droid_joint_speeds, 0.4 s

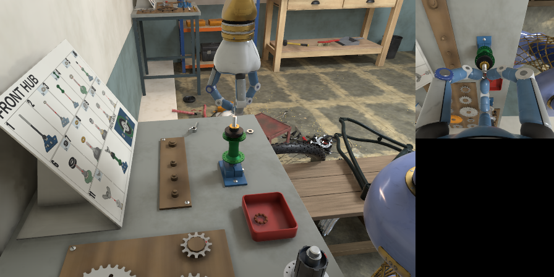R joints 95 31 67 106 -32 65 -151, 361 -292 168, -1 0 -100, -70 71 0, 10, tips 0 -13 133, 11 6 133, -11 7 133. Torso joints 490. Base. Camera 619 215 451, -31 -79 -53, -93 37 -1

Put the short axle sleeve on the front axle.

[-0.02, 0.02, -0.02, 0.02, -0.02, -0.03, 0.02, 1.00, 0.000, 0.000, 0.000, 0.000, 0.000, 0.000, 0.000, 0.000, 0.000, 0.000, 0.000, 0.000, 0.000]
